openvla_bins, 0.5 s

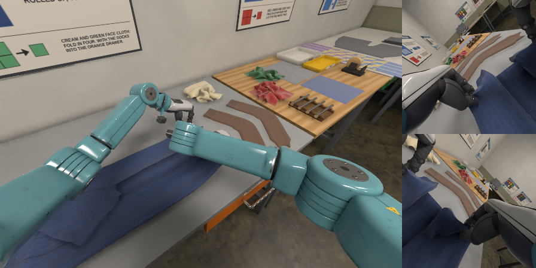R 60 68 580, 13 64 75, 74 -57 36, 3, tips 15 32 125, 21 50 126, 5 52 126. L -53 -41 695, 14 65 74, -80 52 -30, 2, tips 15 -33 125, 22 -50 125, 5 -50 126. Base. Head 14 43. Camera 1336, 0 -73 -68

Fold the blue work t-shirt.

128 98 101 130 128 128 0 128 128 128 128 128 128 128 128 128 128 99 101 130 128 128 0 128 128 128 128 128 128 128 128 128 128 128 128 128 128
